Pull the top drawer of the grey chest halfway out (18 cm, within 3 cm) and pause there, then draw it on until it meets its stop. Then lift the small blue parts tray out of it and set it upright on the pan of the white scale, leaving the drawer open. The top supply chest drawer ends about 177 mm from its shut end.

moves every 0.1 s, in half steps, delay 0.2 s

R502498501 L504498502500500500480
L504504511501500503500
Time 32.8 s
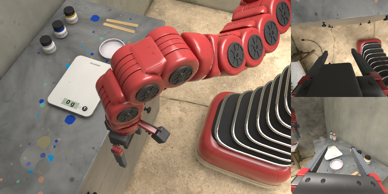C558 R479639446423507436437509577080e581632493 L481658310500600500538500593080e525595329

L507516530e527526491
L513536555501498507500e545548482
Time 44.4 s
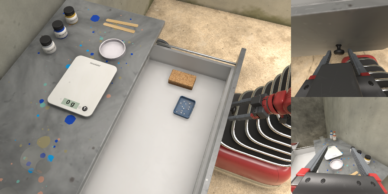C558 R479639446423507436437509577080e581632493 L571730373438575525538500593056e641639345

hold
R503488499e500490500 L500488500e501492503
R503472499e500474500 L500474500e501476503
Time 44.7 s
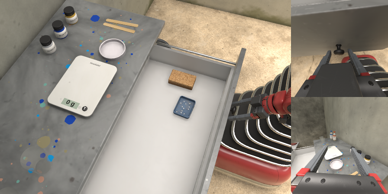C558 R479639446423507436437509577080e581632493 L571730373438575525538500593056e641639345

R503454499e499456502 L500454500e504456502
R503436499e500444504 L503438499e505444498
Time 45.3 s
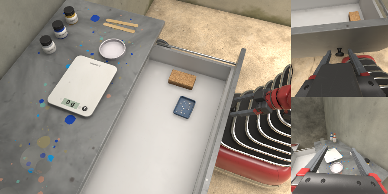C558 R479630446423507436437509577080e581624494 L571722373439575525538500593056e641631345

R500448500e501450498 L500448500e500450500
R503456499e500456496 L500456500e496456503
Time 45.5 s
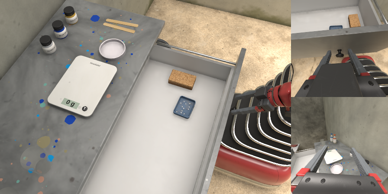C558 R479625446423507436437509577080e581620494 L571717373438575525538500593056e641627345

R503472499e500468496 Le496470504
hold
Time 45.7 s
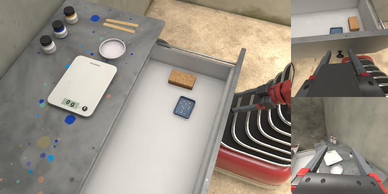C558 R479622446423507436437509577080e581616493 L570714373438575525538500593056e641623345

L503496499
hold
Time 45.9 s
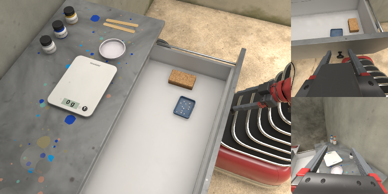C558 R479619446423507436437509577080e581612493 L570710373438574525538500593056e641620346

hold
hold
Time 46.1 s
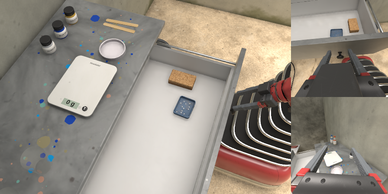C558 R479619446423507436437509577080e581612493 L570710373438575525538500593056e641619346

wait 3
L506472496501500503524e509482487
L509446496502502505500
